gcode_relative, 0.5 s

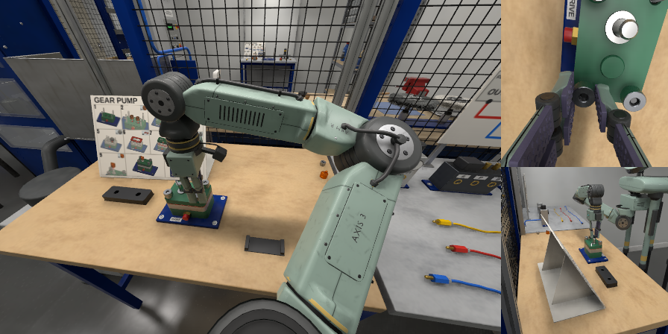R 511 207 961, 0 0 -100, 98 18 0, 20. Base. Camera 240 16 1295, 76 14 -63, 18 -98 0

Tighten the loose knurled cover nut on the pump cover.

G91 G1 X-0.7 Y0.1 Z-0.3 A0.2 B0.1 C-62.1 S17.2
